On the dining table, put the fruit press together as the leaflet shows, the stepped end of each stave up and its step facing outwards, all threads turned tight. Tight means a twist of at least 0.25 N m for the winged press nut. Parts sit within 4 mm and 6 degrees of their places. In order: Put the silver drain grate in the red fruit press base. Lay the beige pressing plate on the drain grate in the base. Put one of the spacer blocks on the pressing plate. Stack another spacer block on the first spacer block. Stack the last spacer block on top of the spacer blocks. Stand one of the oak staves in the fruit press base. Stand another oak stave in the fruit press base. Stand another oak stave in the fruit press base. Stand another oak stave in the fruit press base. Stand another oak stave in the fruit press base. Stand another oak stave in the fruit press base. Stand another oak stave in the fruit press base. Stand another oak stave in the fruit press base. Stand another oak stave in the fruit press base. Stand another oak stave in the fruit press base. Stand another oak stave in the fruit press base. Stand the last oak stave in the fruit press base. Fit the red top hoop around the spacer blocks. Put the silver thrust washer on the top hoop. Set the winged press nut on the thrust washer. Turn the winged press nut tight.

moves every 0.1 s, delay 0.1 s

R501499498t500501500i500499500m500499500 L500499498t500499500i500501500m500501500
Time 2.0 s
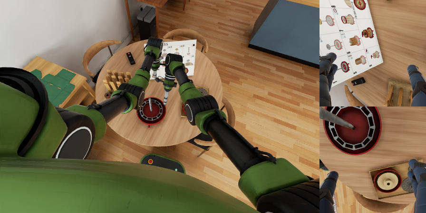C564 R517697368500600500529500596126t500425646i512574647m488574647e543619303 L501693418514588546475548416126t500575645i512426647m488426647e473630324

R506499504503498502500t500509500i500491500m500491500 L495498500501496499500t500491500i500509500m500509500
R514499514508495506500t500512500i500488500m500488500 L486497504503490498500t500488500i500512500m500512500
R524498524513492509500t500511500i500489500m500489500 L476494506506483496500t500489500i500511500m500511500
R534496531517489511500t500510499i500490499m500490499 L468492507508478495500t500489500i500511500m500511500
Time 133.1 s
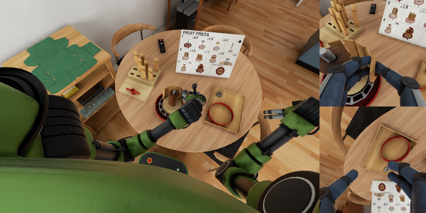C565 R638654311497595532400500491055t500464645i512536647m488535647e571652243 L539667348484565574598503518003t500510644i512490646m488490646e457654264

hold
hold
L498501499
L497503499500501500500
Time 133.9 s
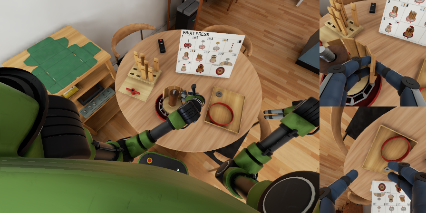C565 R638654311497595532400500491055t500464645i512536647m488535647e571652243 L538669348485566574599504517003t500510645i512490646m488491646e456654264

L498506499
L499506499
L499507499
L499499499i500510496m500510496
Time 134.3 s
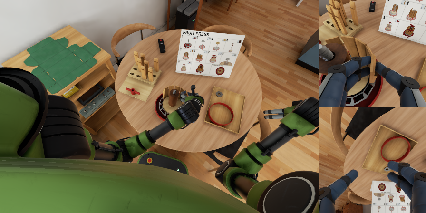C565 R638654311497595532400500491055t500464645i512536647m488535647e571652243 L538670348485566574599503516003t500510645i512490646m488491646e455654263

hold
hold
hold
hold
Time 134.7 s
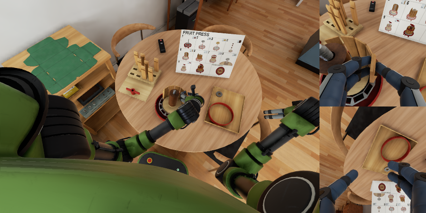C565 R638654312497595532400500491055t500464645i512536647m488535647e571652243 L538670348485566574599504516003t500511645i512491646m488491646e455654263

hold
L499495499
L499491499
L499491500
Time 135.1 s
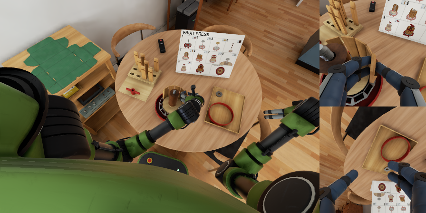C565 R638654311497595532400500491055t500464645i512536647m488535647e571652243 L538669348485566574599504516003t500511645i512491646m488491646e455654264

hold
hold
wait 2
L499501500
L500504500
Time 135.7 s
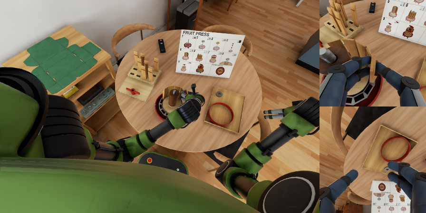C565 R638654311497595532400500491055t500464645i512536647m488535647e571652243 L538668348485566574599504516003t500511645i512491646m488491646e456654264

L500506500501500500500
L500507500
L499507499
L499507499
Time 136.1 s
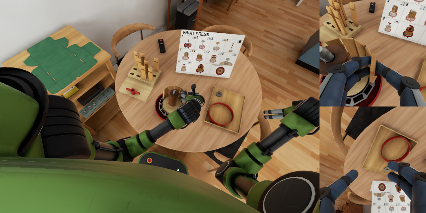C565 R638654311497595532400500491055t500464645i512536647m488535647e571652243 L538669348485565574599504516003t500511645i512491646m488491646e456654264

L499506499
L499506500
L499506500
L498507500
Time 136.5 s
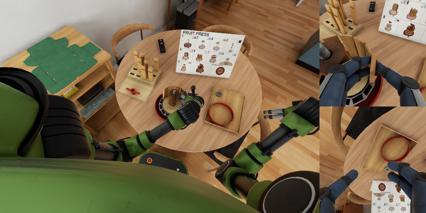C565 R638654311497595532400500491055t500464645i512536647m488535647e571652243 L538672348485565574599504516003t500511645i512491646m488491646e455654263

L499507499
L499507499500500499500
L499506499
L499506499
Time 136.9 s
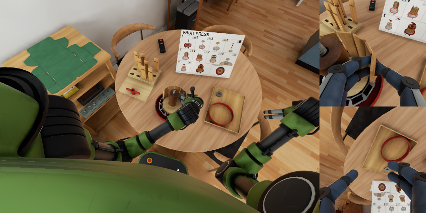C565 R638654311497595532400500491055t500464645i512536647m488535647e571652243 L538674348485565574599503516003t500511645i512491646m488491646e454654263

L499506500
L499505500
hold
hold
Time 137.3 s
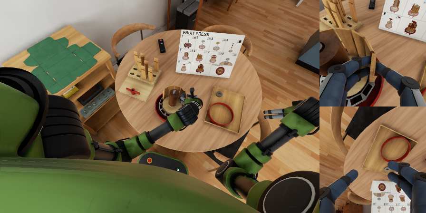C565 R638654311497595532400500491055t500464645i512536647m488535647e571652243 L538677349486565574599503516003t500511645i512491646m488491646e454654263

hold
L499501499t500495498i500505498m500505498
Lt500499500i500501500m500501500
Lt500502500i500498500m500498500
L499500500t500503500i500497500m500497500
Lt500503500i500497500m500497500
